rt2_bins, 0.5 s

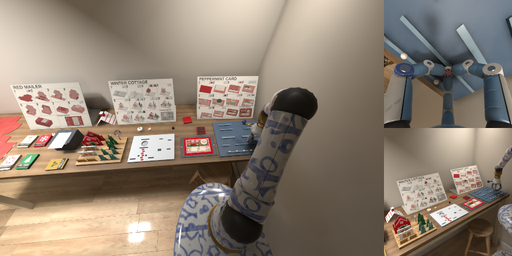R 469 -276 42, 1 0 -100, 35 -94 1, 13, tips 0 -14 132, 13 8 132, -12 7 132. Base. Head -5 49. Camera 17 144 726, 65 -6 -76, -9 -100 0

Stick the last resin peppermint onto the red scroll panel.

0 139 224 131 124 129 128 255 128 128 128 128 128 128 128 128 128 128 128 128 128 128
